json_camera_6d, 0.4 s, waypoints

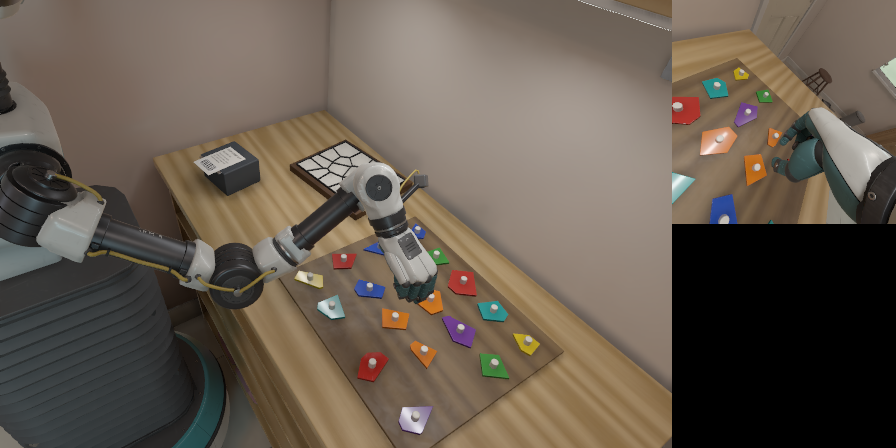R 138 127 836, -4 73 68, 65 54 -54, 11, tips 15 28 124, 15 65 125, 6 44 74, -10 40 66, -21 39 59. Base. Camera 772, 4 -73 -68
{"arm": {"position": [0.138, 0.127, 0.836], "rotation": [0.762, -0.419, 0.494, 0.646, 0.540, -0.539], "gripper": 0.011, "thumb": [0.015, 0.028, 0.124], "index": [0.015, 0.065, 0.125], "middle": [0.006, 0.044, 0.074], "ring": [-0.010, 0.040, 0.066], "little": [-0.021, 0.039, 0.059]}, "base": [0.000, 0.000, 0.000]}

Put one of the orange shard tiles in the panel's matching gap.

{"arm": {"position": [0.124, 0.166, 0.888], "rotation": [0.944, -0.189, 0.271, 0.327, 0.654, -0.682], "gripper": 0.011, "thumb": [0.015, 0.028, 0.124], "index": [0.015, 0.065, 0.125], "middle": [0.006, 0.044, 0.075], "ring": [-0.010, 0.041, 0.066], "little": [-0.021, 0.039, 0.060]}, "base": [0.000, 0.000, 0.000]}
